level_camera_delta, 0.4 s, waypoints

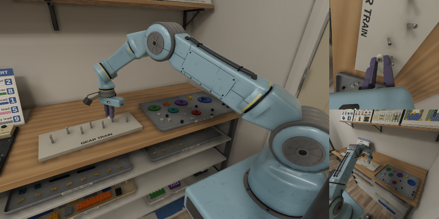R -248 370 671, -4 100 -9, -91 0 40, 15. Camera 455, 1 45 89, 100 -1 0

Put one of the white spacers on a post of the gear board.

R486503497500501500486
